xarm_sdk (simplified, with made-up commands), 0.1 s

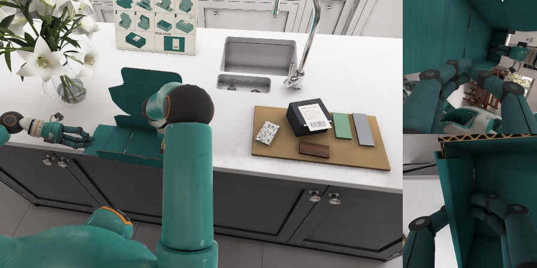R 489 -112 29, 5 -26 -97, 3 97 -25, 8, tips 0 -16 145, 12 9 143, -12 9 144. L 461 216 78, 16 -86 -49, 9 -48 87, 0, tips 0 6 142, 12 -6 147, -12 -5 146. Base. Camera -17 -295 824, 59 13 -80, 15 -99 -5
right.set_servo_cartesian([488.9, -111.9, 28.5, -165.3, 3.0, 179.0])
right.set_gripper_position(54)
right.move_thumb(0.0, -16.1, 144.7)
right.move_index(11.5, 9.4, 142.8)
right.move_middle(-11.5, 8.6, 143.5)
left.set_servo_cartesian([461.3, 215.7, 77.7, 119.3, 0.2, 10.7])
left.set_gripper_position(0)
left.move_thumb(0.0, 5.8, 142.3)
left.move_index(11.5, -5.8, 146.6)
left.move_middle(-11.5, -5.4, 146.4)
base.move(0.0, 0.0, 0.0)

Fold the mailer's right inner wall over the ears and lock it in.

right.set_servo_cartesian([488.4, -113.2, 34.3, -166.2, 3.2, 179.3])
right.set_gripper_position(114)
right.move_thumb(0.0, -22.6, 144.7)
right.move_index(11.5, 18.5, 144.4)
right.move_middle(-11.5, 18.1, 145.0)
left.set_servo_cartesian([461.1, 215.4, 78.8, 119.4, 0.2, 10.8])
left.set_gripper_position(3)
left.move_thumb(0.0, 1.4, 139.7)
left.move_index(11.5, -1.2, 144.1)
left.move_middle(-11.5, -1.5, 144.1)
base.move(-0.1, 0.0, 0.0)
